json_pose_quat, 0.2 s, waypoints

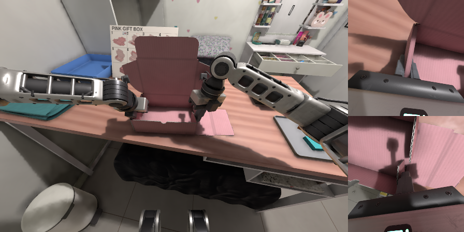R 433 -93 50, -2 20 -98, 36 -91 -19, 0. L 500 150 29, 56 -4 -83, -7 -100 0, 9. Base. Head 0 46. Camera 120 0 385, 70 0 -72, 0 -100 0
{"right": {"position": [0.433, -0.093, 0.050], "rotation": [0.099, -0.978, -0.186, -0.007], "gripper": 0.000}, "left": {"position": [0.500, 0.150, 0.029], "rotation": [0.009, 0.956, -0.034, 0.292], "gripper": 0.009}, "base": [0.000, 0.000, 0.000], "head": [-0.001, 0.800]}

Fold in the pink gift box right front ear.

{"right": {"position": [0.433, -0.068, 0.050], "rotation": [0.105, -0.987, -0.118, 0.025]}, "left": {"position": [0.499, 0.149, 0.025], "rotation": [0.010, 0.953, -0.038, 0.300], "gripper": 0.000}}
